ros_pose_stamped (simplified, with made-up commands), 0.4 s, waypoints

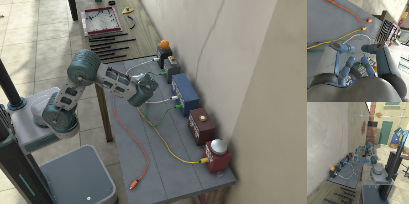R 463 -125 126, 15 71 -69, 68 43 59, 36, tips 0 -28 157, 27 0 157, 0 27 157, -27 0 157. Camera 48 -985 990, 36 60 -71, 86 -52 0
pose: {position: {x: 0.4628, y: -0.1253, z: 0.1262}, orientation: {x: -0.371, y: -0.842, z: -0.385, w: 0.079}}
gripper: {position: 0.0358}
thumb: {thumb_x: 0.0000, thumb_y: -0.0276, thumb_z: 0.1574}
index: {index_x: 0.0270, index_y: 0.0000, index_z: 0.1574}
middle: {middle_x: 0.0000, middle_y: 0.0272, middle_z: 0.1574}
ring: {ring_x: -0.0273, ring_y: 0.0000, ring_z: 0.1575}

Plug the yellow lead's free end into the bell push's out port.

pose: {position: {x: 0.4542, y: -0.0054, z: 0.1035}, orientation: {x: -0.333, y: -0.821, z: -0.427, w: 0.181}}
thumb: {thumb_x: 0.0000, thumb_y: -0.0270, thumb_z: 0.1577}
index: {index_x: 0.0273, index_y: 0.0000, index_z: 0.1575}
middle: {middle_x: 0.0000, middle_y: 0.0276, middle_z: 0.1575}
ring: {ring_x: -0.0277, ring_y: 0.0000, ring_z: 0.1576}
